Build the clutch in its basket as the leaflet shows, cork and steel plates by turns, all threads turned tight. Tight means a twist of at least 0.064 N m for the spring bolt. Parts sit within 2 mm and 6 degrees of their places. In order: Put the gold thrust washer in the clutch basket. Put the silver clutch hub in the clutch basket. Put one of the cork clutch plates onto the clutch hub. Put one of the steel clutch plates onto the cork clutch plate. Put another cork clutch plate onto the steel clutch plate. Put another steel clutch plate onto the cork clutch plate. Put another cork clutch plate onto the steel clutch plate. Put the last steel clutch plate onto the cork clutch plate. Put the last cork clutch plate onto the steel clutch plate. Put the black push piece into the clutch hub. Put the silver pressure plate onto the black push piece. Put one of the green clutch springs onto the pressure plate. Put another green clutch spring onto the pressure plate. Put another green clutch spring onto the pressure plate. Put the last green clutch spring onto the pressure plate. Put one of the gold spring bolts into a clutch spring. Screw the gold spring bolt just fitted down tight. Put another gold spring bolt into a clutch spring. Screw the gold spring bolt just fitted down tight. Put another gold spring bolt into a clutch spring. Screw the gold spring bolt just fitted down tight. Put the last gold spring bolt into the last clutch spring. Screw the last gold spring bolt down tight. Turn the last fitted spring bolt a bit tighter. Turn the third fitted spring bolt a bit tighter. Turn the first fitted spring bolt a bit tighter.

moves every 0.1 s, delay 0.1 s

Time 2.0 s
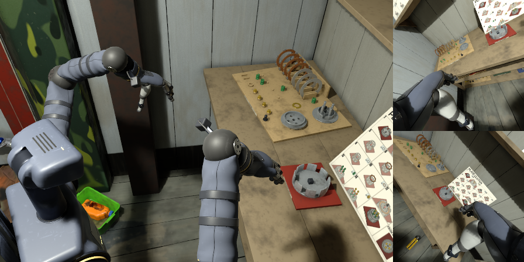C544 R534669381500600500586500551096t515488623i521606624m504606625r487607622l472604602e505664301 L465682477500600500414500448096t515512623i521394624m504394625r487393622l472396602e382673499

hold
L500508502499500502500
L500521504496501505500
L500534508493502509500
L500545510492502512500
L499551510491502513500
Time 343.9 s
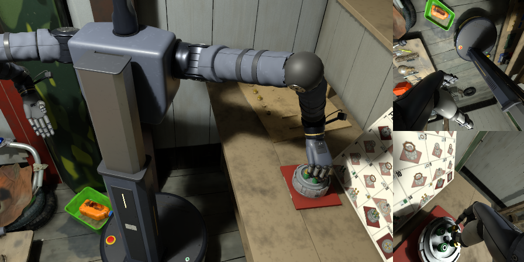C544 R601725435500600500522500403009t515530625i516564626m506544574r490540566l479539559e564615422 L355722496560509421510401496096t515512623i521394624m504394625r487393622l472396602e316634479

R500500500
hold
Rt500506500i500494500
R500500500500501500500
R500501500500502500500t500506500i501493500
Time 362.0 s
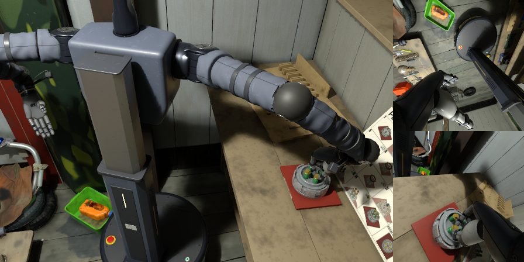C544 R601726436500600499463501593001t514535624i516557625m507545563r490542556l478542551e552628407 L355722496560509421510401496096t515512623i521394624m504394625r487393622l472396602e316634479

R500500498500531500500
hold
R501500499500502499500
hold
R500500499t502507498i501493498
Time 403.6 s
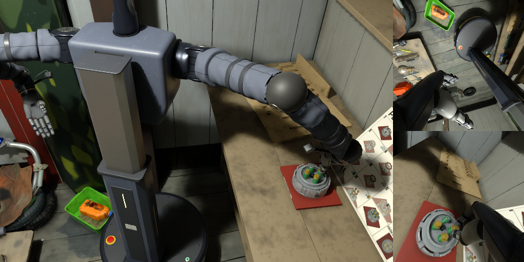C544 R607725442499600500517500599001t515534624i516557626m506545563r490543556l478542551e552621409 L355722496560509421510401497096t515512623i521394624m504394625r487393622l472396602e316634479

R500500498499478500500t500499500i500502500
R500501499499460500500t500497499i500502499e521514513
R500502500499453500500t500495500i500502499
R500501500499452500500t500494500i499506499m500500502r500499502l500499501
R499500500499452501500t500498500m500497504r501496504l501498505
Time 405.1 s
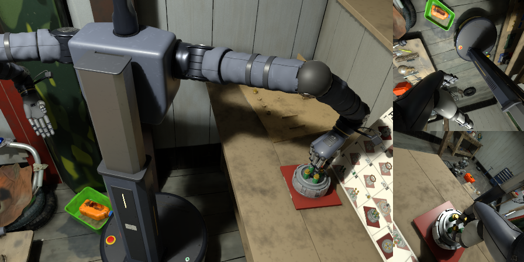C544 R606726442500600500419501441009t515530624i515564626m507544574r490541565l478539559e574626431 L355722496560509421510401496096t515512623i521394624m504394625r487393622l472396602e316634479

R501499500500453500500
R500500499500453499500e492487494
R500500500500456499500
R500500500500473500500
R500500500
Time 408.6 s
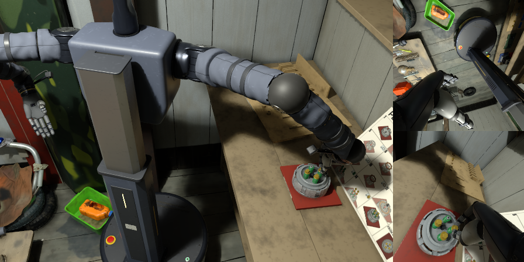C544 R607725442499600500514500599001t515535624i516557626m507545563r490543556l478542551e554622410 L355722496560509421510401496096t515512623i521394624m504394625r487393622l472396602e316634479

hold
hold
Rt501505499i501494498
R499500499499495500500t499500500i500501500
R499501499499478500500t500499500i500502500
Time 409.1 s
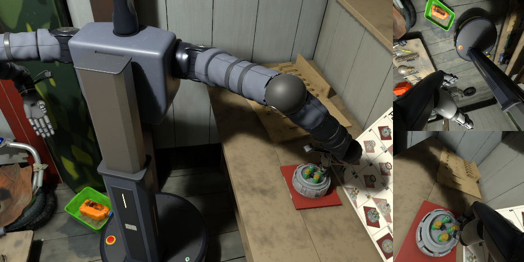C544 R607725442499600500514500599002t515534624i516558626m507545563r490543556l478542551e553622409 L355722496560509421510401496096t515512623i521394624m504394625r487393622l472396602e316634479

R500501499500460499500t500497500i500502500
R500501500500453500500t500496500i500502500
R500501500499452500500i500502500
R499500500499452500500t500499500i499502499
R499500500499452501500e522510523
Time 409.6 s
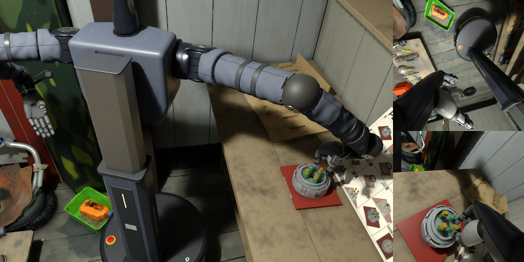C544 R607725442501600500442501581008t515531624i516562626m507545563r490543556l478542551e563627417 L355722496560509421510401496096t515512623i521394624m504394625r487393622l472396602e316634479

R500500500499452501500m500500501
R500500500500452500500i500502500m500501503r500499502l500499501
R500501500500452500500t500499500i500501500m500499506r500498506l500499504
R500500501499452500500m500497506r500498504l500498504
R499500501499452500500m499499506r500498506l501498506e504497507
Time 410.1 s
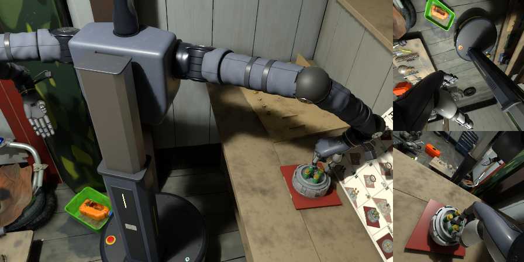C544 R607726442501600500400501502009t515530624i515564625m507545568r490542559l478541553e573629428 L355722496560509421510401496096t515512623i521394624m504394625r487393622l472396602e316634479

R499500500500453500500m499500505r500499505
R500500500500453500500m500500502r500500505l501499504
R500500500499452500500m500500502r500500502
R500500500500453500500r500500501e495490496
R500500500500453499500
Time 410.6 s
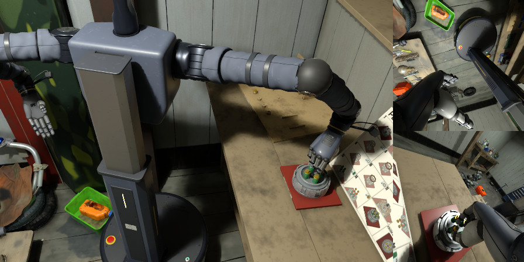C544 R606726442500600500446500416009t515530624i515564625m506543574r490540566l479539559e573624430 L355722496560509421510401496096t515512623i521394624m504394625r487393622l472396602e316634479

R501500500500452499500
R500499499500456500500e491486494
R500499501500473500500
R500500501
hold
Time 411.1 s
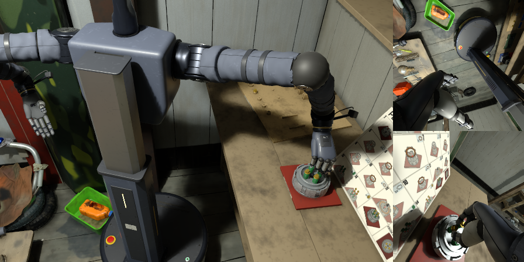C544 R606725442500600501505501400009t515530624i515564625m506543574r490540566l479539559e569618428 L355722496560509421510401496096t515512623i521394624m504394625r487393622l472396602e316634479

hold
hold
R500500499500501500500t500503500i500496500
R500500499500502500500t500504500i500495500
R500500500500503500500t500504500i500495500
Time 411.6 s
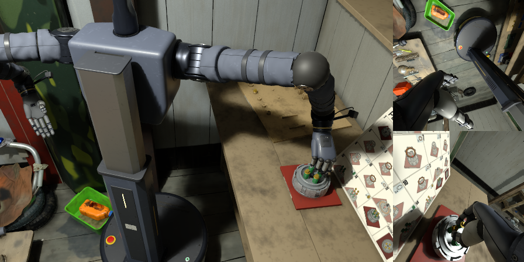C544 R606726442500600501503501400007t515531624i515562625m506544574r490540566l479539559e569618428 L355722496560509421510401496096t515512623i521394624m504394625r487393622l472396602e316634479

R500501500500503500500t500499500i501495500
R500501500500503500500i501495500
R500500500500507500500t500502499i500498499
R500500500500524500500t501508498i501495498m500500499r500500499l500500499
R500501500500543500500i501494497m500500497r500500497l500500498e509515506
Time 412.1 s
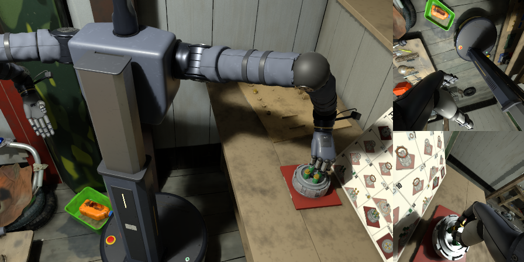C544 R606726442500600501483501402003t515532624i516556625m506544574r490540566l479539559e571620429 L355722496560509421510401496096t515512623i521394624m504394625r487393622l472396602e316634479

R501501501500552500500t501508498l501500497
R501500500500553500500t502509498i501494498m500500497r500500497e507516504
R500500500500553500500t503509498i501492497m500500497r500500497l501501497
R500500500500554500500t503510498i501490497m500500497r500500497
R500500499500554500500m500500497r500500497l500500498e499510495
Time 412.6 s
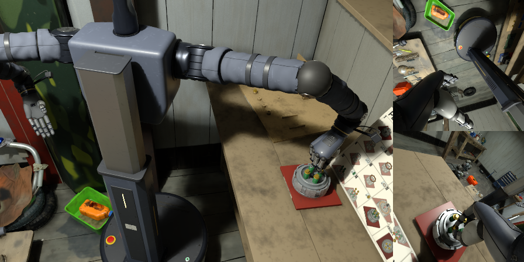C544 R606726442501600499407501463001t514534624i516557625m506544569r490540561l479540555e574627431 L355722496560509421510401496096t515512623i521394624m504394625r487393622l472396602e316634479

R501500500501553500500t503510497m500500497r500501497l500500498
R501500499501553500500
R501501499500554500500m500500497r500501498l500501498
R501501499500554500500e483498478
R501500499500553499500
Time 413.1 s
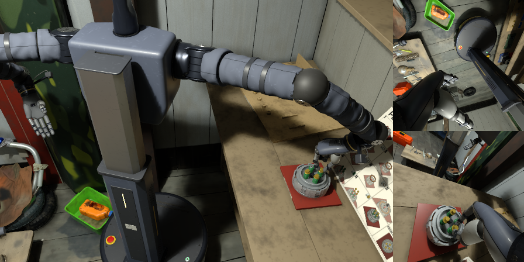C544 R606726442500600499420500560001t514535624i516557625m506544565r490541557l479540552e569629423 L355722496560509421510401496096t515512623i521394624m504394625r487393622l472396602e316634479

R500500499500553499500t503509497m500501498r499501499l500501499
R500500498501554499500e469489471
R501500498501554499500
R500500498500550500500
R500500498500531500500
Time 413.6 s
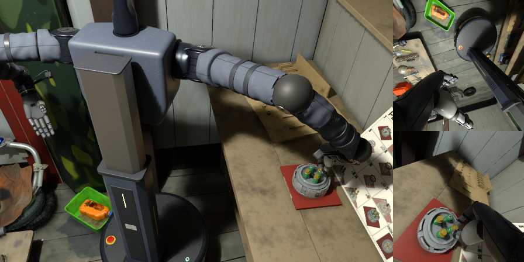C544 R607726442499600500507500600001t516535624i516557625m506545563r490542556l478541551e554622411 L355722496560509421510401496096t515512623i521394624m504394625r487393622l472396602e316634479

R500500498500511499500
hold
hold
R500500499499499500500t500507498i501493497r500501499
R500500499499495500500t500502499i500498499r500501500
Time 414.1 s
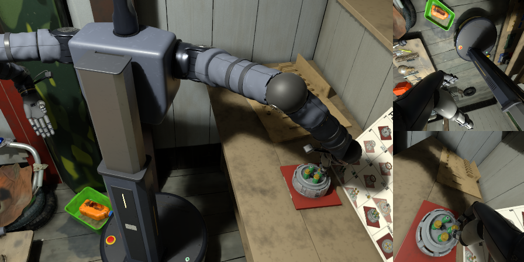C544 R607726442500600500517500599001t516535624i516557625m506545563r490542556l478541551e552621409 L355722496560509421510401496096t515512623i521394624m504394625r487393622l472396602e316634479

R500500499500478500500t500499500i500501500r500499500
R500500499500461500500t500498500i500501500r500499500e519515511
R500501500500453500500t500496500i500502500
R499501500500452500500t500496500
R499500500499452500500t500499500i500501499
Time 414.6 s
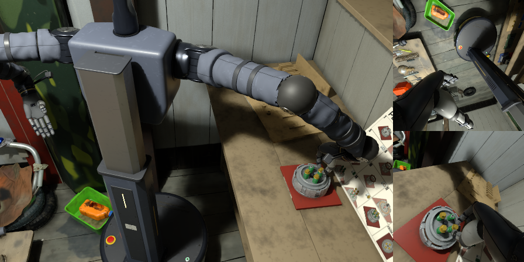C544 R607726442501600500458500591006t515532624i516561626m506545563r490542556l478541551e560626414 L355722496560509421510401496096t515512623i521394624m504394625r487393622l472396602e316634479

R500500500499452500500
R500501500499452501500
R500501501499453501500t500499500i500502500m500500502r500500503l500499502e514504519
R500500501500453500500m500499507r500499504l500498505
R499500500500452500500m500499505r500501505l500499504
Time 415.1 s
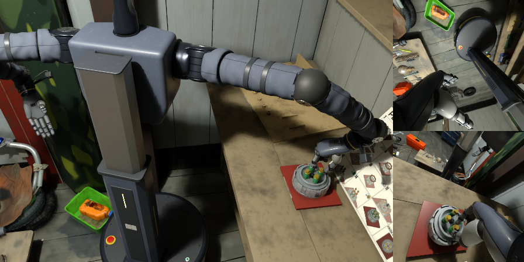C544 R607726442501600500401501512008t515531624i516563625m506545566r490541559l478540553e573629428 L355722496560509421510401496096t515512623i521394624m504394625r487393622l472396602e316634479

R499500500499452500500m500498505r500499505
R500500500499452500500m500499504r500499505l501500502e501494504
R500500501500452500500m500499504
R500500500500453500500r500500502l500500502
R500500499499453499500m500500502l500500502e495488497
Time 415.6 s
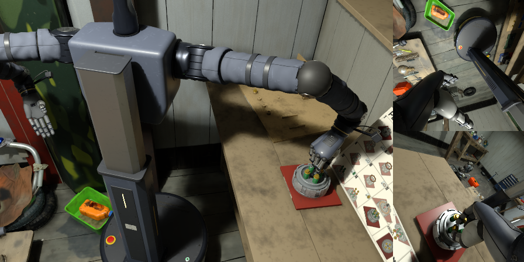C544 R607726442500600501425501434008t515530624i516564625m507542572r490540565l479540557e574627431 L355722496560509421510401496096t515512623i521394624m504394625r487393622l472396602e316634479

R500500500500453499500i499500501m500501502
R500500501500453500500t499499501e492486494
R500499500499456500500l501500501
R500499500500473500500
R500500500500491500500
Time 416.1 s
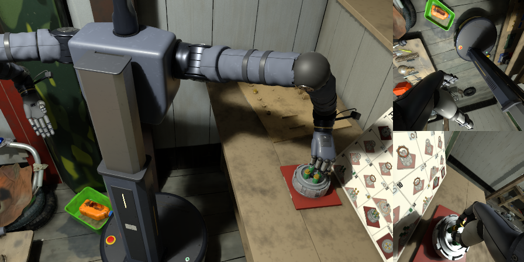C544 R606726442500600501503501400009t515529625i515564626m507543574r490540566l479540559e570618428 L355722496560509421510401496096t515512623i521394624m504394625r487393622l472396602e316634479

hold
hold
hold
hold
Rt500506500i501493500
R500500500500502500500
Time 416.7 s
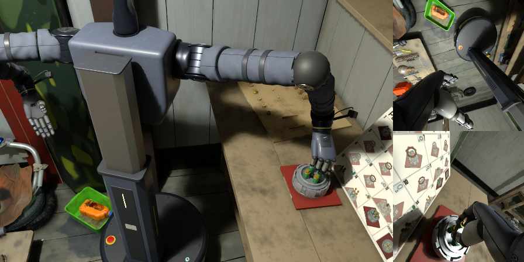C544 R606726442500600500504500400009t515529625i515564626m507543574r490540566l479540559e570618428 L355722496560509421510401496096t515512623i521394624m504394625r487393622l472396602e316634479

Rt500506500i501493500
R501500500500501500500t501502499i501495499
R500501500500502500500t501506498i501493498m500500499
R500501500500506500500t501509497i501491497m500500497r500500498l500500498
R500501500500524500500t501510497i501493497r500500497e504510501
